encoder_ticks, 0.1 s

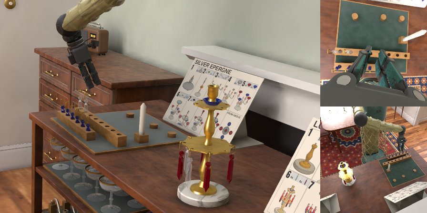R joints 97 13 63 111 62 74 116, 663 108 201, 41 -8 -91, -18 -98 1, 22. Torso joints 846. Base. Camera -111 -1728 657, 49 83 -26, 87 -49 7
3148,2194,2766,3307,2757,2886,3369,22,846,0,0,2048

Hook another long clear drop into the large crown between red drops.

3138,2147,2774,3274,2755,2859,3324,22,846,0,0,2048
